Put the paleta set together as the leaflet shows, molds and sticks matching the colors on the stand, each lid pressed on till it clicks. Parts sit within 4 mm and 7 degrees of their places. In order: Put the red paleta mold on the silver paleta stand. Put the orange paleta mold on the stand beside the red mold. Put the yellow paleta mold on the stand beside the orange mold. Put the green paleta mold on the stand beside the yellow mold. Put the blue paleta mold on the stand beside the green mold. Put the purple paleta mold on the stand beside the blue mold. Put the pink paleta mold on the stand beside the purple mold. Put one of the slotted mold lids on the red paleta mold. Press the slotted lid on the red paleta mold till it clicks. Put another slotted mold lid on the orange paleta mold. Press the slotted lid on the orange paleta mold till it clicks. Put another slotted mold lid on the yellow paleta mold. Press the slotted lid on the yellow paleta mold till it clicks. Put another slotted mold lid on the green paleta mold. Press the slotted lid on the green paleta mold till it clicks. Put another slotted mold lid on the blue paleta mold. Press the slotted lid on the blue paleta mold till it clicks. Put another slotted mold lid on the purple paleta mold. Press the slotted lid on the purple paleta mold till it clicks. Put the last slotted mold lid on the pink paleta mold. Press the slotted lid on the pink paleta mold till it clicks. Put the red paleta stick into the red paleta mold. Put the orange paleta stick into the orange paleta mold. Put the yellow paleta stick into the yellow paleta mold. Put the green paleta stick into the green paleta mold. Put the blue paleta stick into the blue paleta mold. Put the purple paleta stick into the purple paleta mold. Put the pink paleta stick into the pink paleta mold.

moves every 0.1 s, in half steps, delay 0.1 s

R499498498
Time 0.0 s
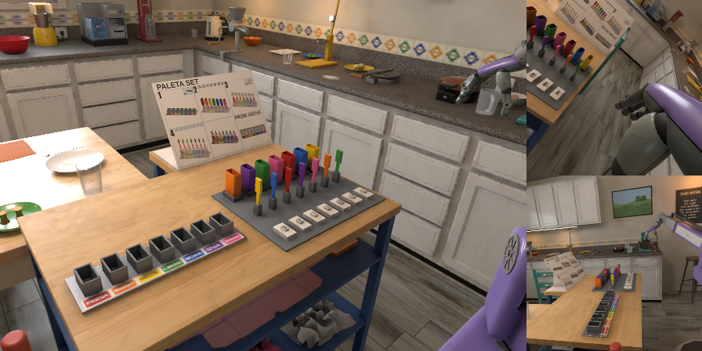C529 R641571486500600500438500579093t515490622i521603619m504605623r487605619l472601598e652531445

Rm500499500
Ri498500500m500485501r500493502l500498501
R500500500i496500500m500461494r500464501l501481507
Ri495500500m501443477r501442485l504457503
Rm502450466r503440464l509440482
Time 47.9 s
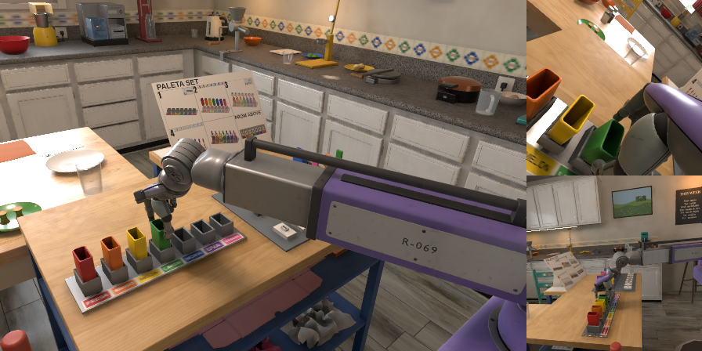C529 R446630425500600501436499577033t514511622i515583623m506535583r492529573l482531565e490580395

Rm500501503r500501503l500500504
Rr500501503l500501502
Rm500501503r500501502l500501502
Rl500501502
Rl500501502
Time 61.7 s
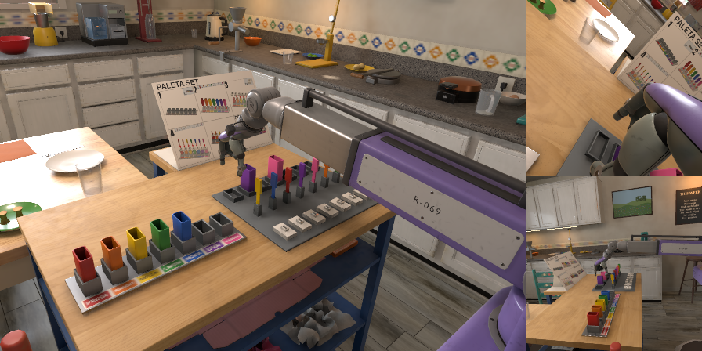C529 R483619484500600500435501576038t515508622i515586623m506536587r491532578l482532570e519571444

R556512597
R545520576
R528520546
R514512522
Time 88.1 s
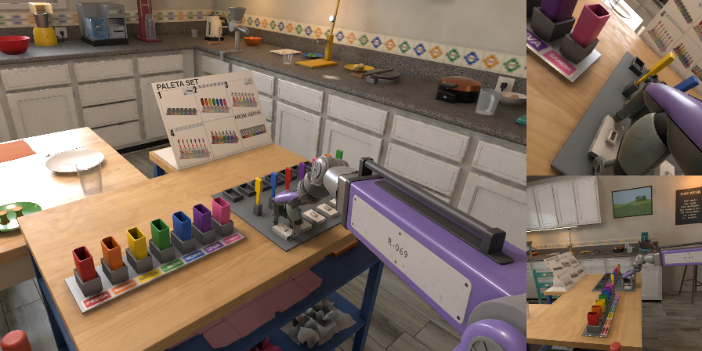C529 R518647451500600499436501577027t515514622i516578623m507534582r492530574l483531566e547594409

Rm500499496r500499496l501499496
Rm500499496r500499496l501500497
Rt502521495i501482498m500499496r500499496l501500497
Rm500499496r500499496
hold
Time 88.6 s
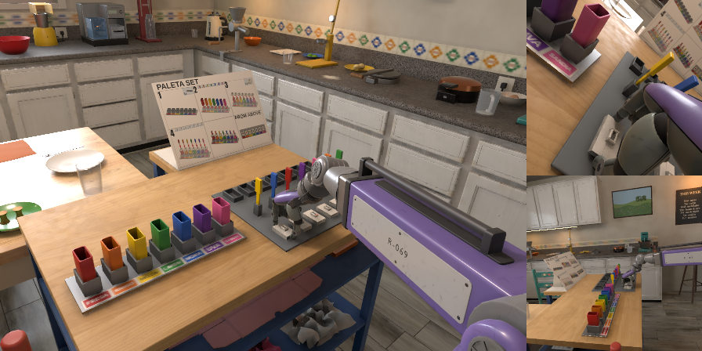C529 R518647451500600499436501576026t515515622i516579623m507532575r492529569l484530560e547594409

Rm500500497r500500496l500501499
R500496500
R499472498
R492442495i501481499m500501498r500500497l500501499
R471418485
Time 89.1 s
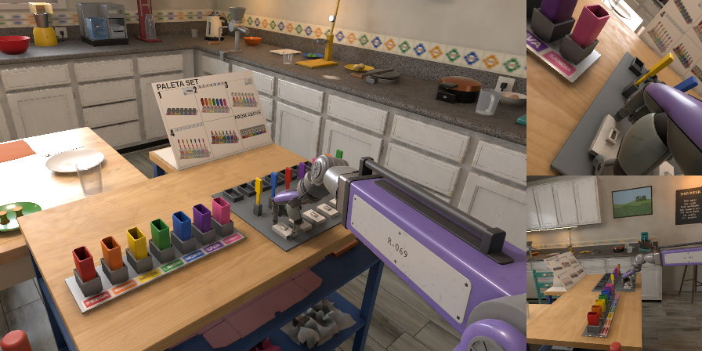C529 R518646451500600500436500577025t515515622i516580623m507532572r492529566l483531558e547593409

R446412473
R422424460
R406440454
R398458450
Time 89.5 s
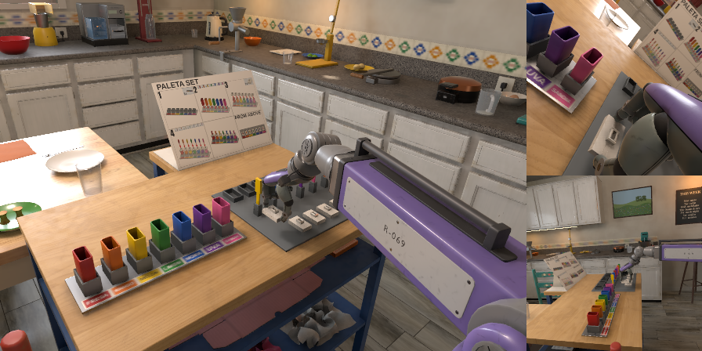C529 R507629446500600500436500577026t515515622i515580623m507533570r492529564l483531556e536579403

R394470447
R391478447
R391482447
R391484447
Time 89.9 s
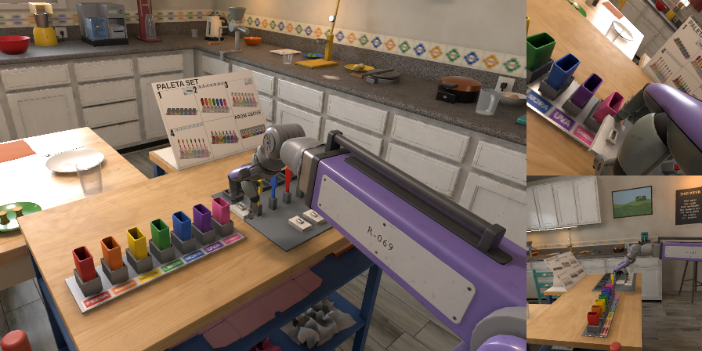C529 R489624437501600500436500577026t515515622i515580623m507533570r492529564l483531556e523575397

R391486447
R391486447498500501500
R393486446
R393484446t500520496
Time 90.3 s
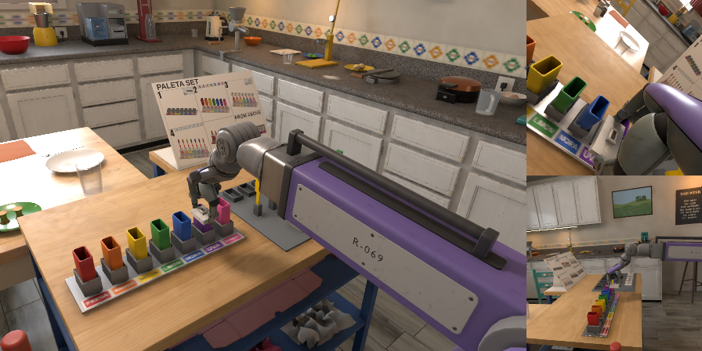C529 R465621426501600500436501577026t515515622i515580623m507533570r492529564l483531556e501572388

R393484446499500503500
R391486447
R393486446
R391488447
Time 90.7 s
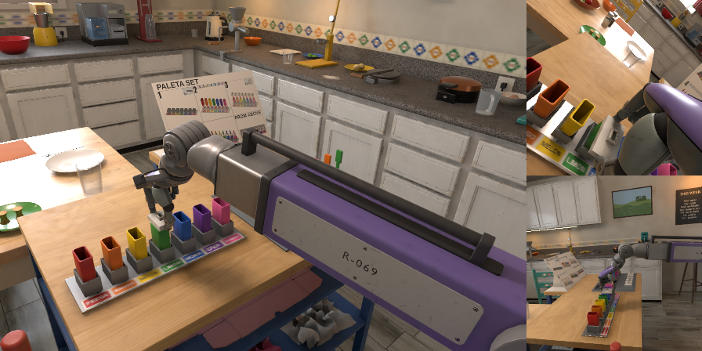C529 R447619416500600499436501577026t514515622i515579623m507533570r492529564l483531556e487571383

R394492447
R392502449
R398512450497500502500
R422524460
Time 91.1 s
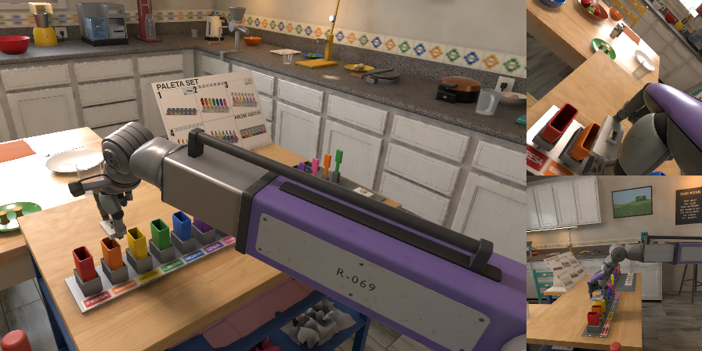C529 R423618405500600499436501577026t514515622i515579623m507533570r492529564l483531556e463570374

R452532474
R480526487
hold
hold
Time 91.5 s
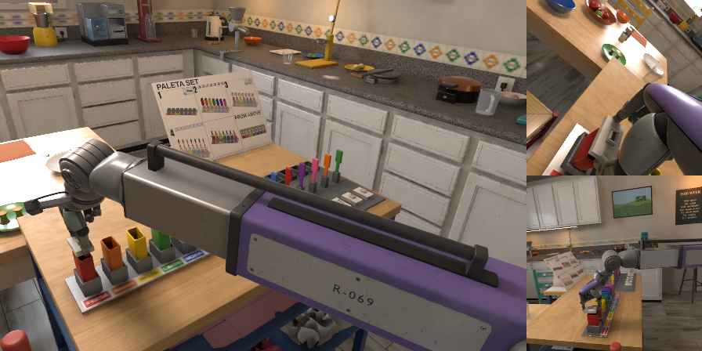C529 R413623400500600498436501577026t514515622i515579623m507533570r492529564l483531556e457574371

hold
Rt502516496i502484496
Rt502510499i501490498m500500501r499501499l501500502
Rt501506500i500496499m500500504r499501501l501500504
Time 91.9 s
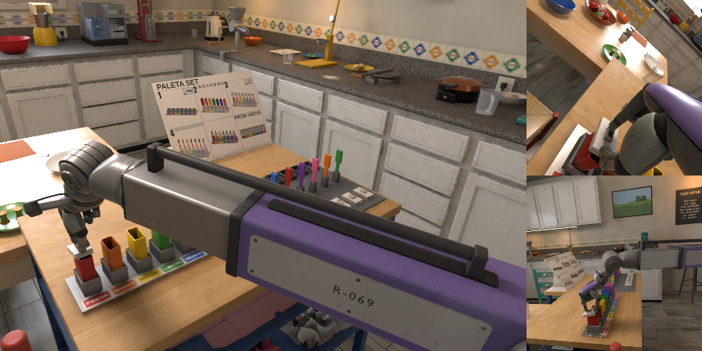C529 R413623400500600498436501577006t514528620i516566623m507533570r492529564l483531556e457574371

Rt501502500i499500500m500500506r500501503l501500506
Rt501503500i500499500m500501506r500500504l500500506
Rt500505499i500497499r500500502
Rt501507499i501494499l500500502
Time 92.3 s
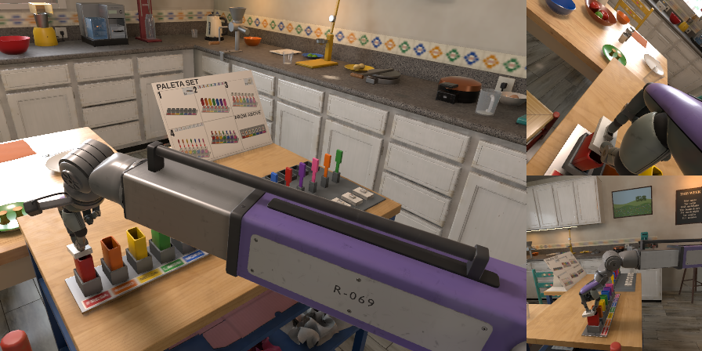C529 R413623400500600498436501577000t515533620i516562622m507533576r492529569l483531561e457574371

R501498502t501506499i501495499l501500501
R501490502t500501500i500499500m500501503r499501503l500500504
R501482502500500500500t500494501i499506501m500502507r499501506l500500505
R501480502498498497500t499486502i498514501m499503508r499502507l500501504
